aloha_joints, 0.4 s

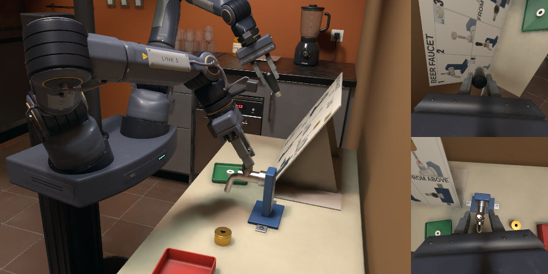R joints 27 49 70 114 -92 61 -116, 494 -57 144, 50 17 -85, 32 -95 0, 42. L joints -61 -14 -50 119 -55 54 138, 417 302 253, 50 15 -85, -82 -23 -52, 30. Torso joints 519. Base. Camera 753 -802 491, -42 83 -36, 89 46 3
[-1.064, -0.241, -0.866, 2.076, -0.952, 0.934, 2.405, 0.27, 0.475, 0.863, 1.217, 1.996, -1.604, 1.072, -2.022, 0.38, 0.519, 0.000, 0.000, 0.000]

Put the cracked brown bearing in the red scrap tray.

[-1.064, -0.241, -0.866, 2.076, -0.952, 0.934, 2.406, 0.20, 0.475, 0.863, 1.217, 1.996, -1.604, 1.072, -2.022, 0.11, 0.519, 0.000, 0.000, 0.000]
